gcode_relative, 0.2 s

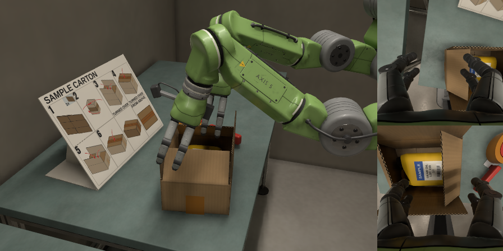R 538 -9 188, 12 0 -99, 1 -100 0, 123, tips 18 -70 147, 18 70 146, -18 70 146, -18 -70 147. L 608 198 214, 34 0 -94, 0 -100 0, 91, tips 18 53 146, 18 -53 146, -18 -54 147, -18 54 147. Base. Camera 452 887 651, 15 -87 -47, -99 -17 -1

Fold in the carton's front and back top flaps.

T1 G91 G1 X-5.2 Y32.5 Z-7.6 A0.0 B1.0 C0.0 S123.4
T2 G91 G1 X29.1 Y2.6 Z9.3 A0.0 B0.0 C0.0 S91.0
